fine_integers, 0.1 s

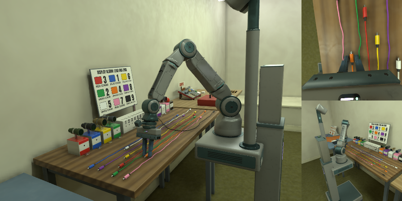R 325 417 14, -2 26 -97, 100 5 0, 20. Base. Camera -228 1177 440, 55 -81 -18, -83 -55 -5
32523,41674,1422,-20295,-21247,-2620,1972,0,0,0

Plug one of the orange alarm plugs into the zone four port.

32527,41692,1406,-20299,-21245,-2605,0,4,0,4
